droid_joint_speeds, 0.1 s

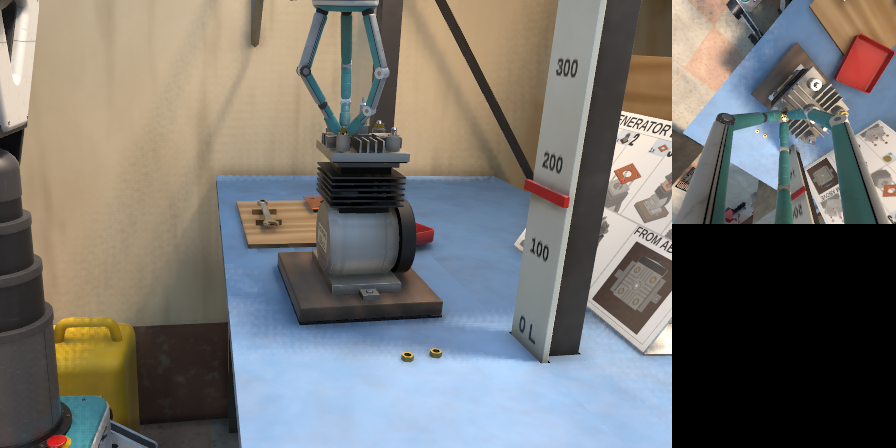R joints 98 53 -80 92 -86 100 -161, 556 -235 1013, 4 6 -100, 94 35 6, 10, tips 0 -11 199, 10 6 199, -10 6 199. Torso joints 308. Camera 443 -1052 1121, 13 95 -29, 99 -12 5

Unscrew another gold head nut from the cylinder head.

[0.01, 0.00, 0.00, 0.03, -0.02, 0.00, 0.04, 0.93, 0.000, -0.009, 0.003, 0.000, 0.000, 0.000, -0.010, 0.008, 0.006, 0.000]
